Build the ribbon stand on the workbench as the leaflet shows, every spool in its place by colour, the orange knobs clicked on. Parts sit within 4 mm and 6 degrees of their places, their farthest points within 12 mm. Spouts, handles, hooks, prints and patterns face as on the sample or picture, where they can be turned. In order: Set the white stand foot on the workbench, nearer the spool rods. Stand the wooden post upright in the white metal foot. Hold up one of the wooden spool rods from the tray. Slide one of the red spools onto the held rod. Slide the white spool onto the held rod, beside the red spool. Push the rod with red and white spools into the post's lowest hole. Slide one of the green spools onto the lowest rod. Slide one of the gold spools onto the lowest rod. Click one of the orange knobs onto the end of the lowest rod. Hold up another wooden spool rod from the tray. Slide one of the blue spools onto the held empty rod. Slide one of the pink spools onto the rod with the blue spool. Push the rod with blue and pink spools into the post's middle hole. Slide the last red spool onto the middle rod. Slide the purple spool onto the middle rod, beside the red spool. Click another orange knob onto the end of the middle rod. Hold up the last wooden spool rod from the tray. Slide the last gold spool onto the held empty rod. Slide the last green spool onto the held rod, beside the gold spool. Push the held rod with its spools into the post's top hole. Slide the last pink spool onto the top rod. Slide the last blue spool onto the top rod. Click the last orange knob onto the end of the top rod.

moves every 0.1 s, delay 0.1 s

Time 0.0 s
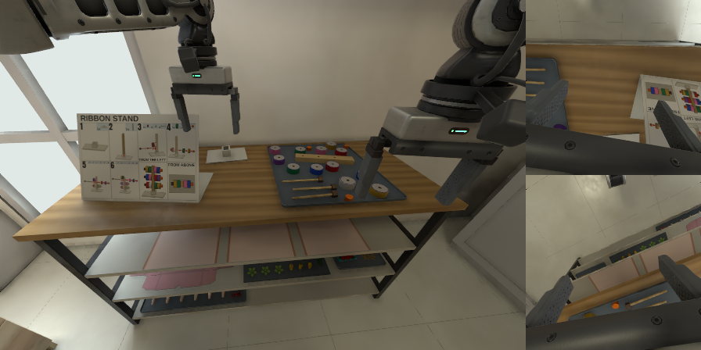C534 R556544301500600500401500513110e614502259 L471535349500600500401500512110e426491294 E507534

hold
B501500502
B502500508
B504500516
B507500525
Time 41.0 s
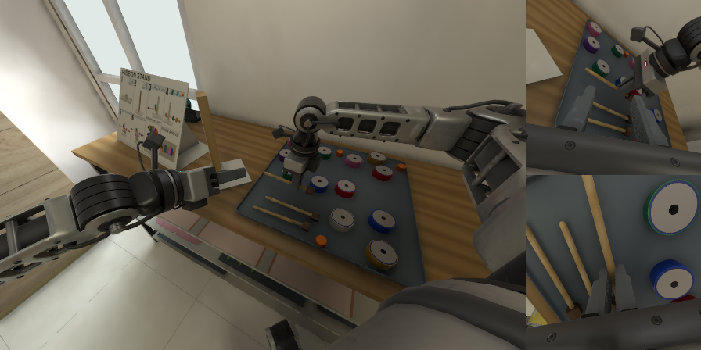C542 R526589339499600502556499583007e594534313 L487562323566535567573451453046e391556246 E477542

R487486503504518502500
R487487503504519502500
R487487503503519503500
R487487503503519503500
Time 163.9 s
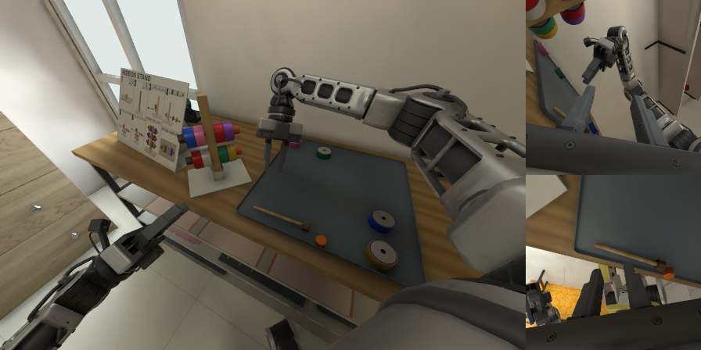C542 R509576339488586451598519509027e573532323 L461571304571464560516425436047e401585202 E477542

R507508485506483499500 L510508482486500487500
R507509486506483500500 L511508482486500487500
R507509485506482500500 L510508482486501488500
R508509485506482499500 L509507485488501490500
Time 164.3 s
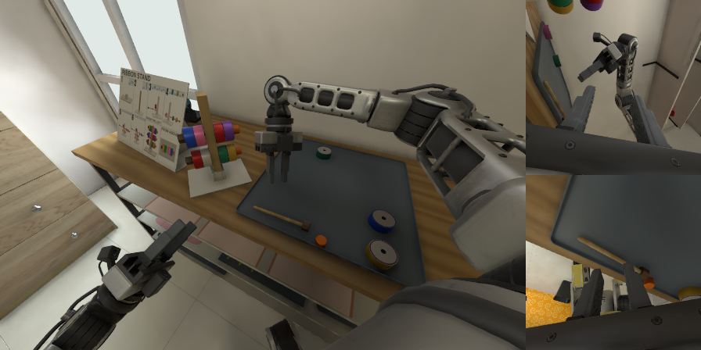C542 R512580332501591458592516536027e576531322 L465574297564464568501412453047e405586192 E477542

R507509485506482499500 L507506488490501492500
R507509486505482499500 L504504494494500495500
R507509486505482499500
R507509485505482500500 L500500500
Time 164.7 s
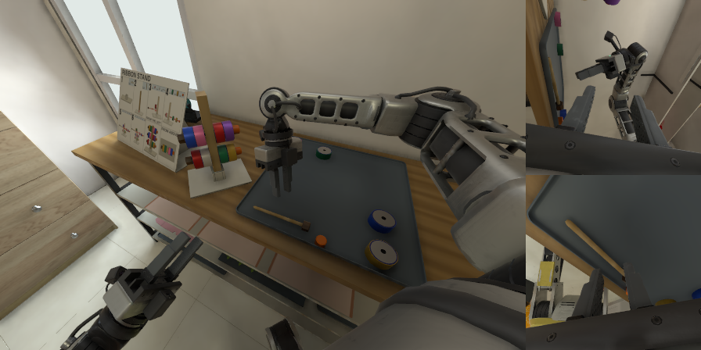C542 R515584325513594469577510563027e577532322 L468577292560467573489406467047e407586186 E477542

R506509485505482500500
R506509486505482499500
R506508486505483499500
R506507488504485499500
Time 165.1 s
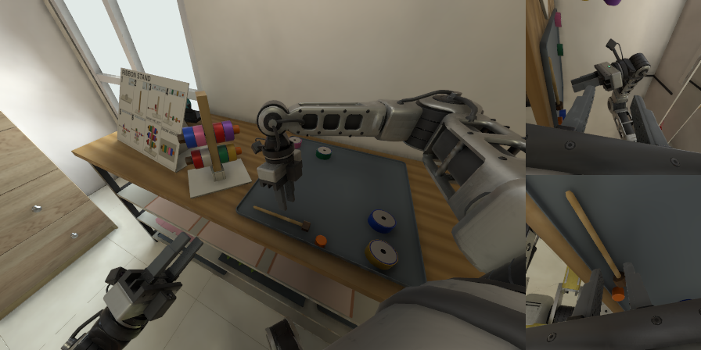C542 R518588319521596481557504582027e578533321 L468577292560467573489406467047e407586186 E477542

R504506490503488500500
R502503495502494500500
R501501498
R500500500500500500500
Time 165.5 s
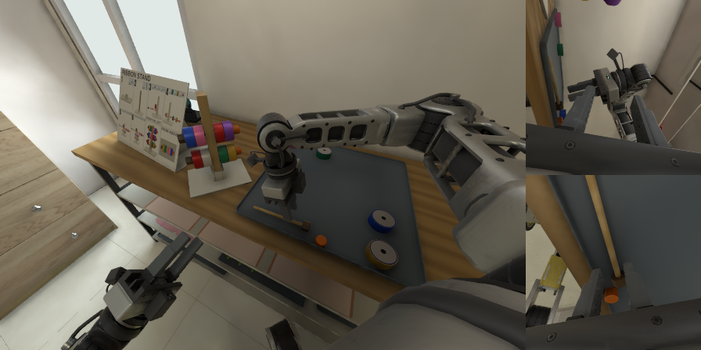C542 R519590315523597488545500589027e579533321 L468577292560467573489406467047e407586186 E477542

hold
hold
R500505500
R501510500
R502515500
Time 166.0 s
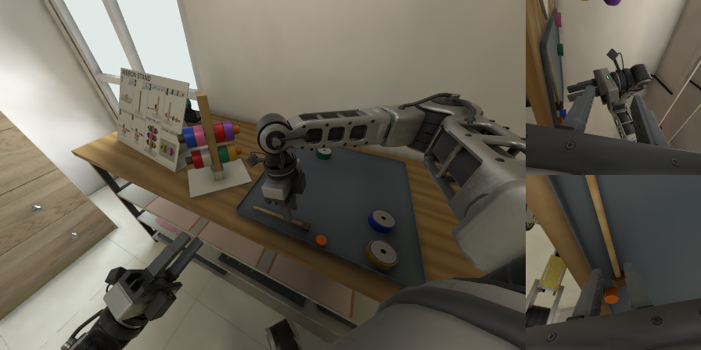C542 R519591315523597488545500589027e579533321 L468577292560467573489406467047e407586186 E477542

R502517500
R501516499e499503500
R501512499
R501506500
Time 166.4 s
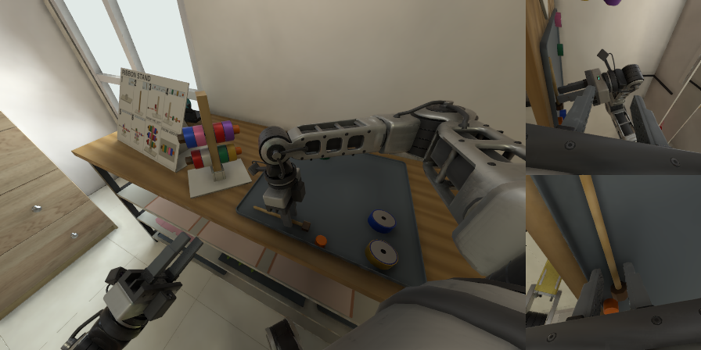C542 R520598315523596488545500589027e579536321 L468576292560467573489406467047e407586186 E477542

hold
hold
R500500500500500500473
hold
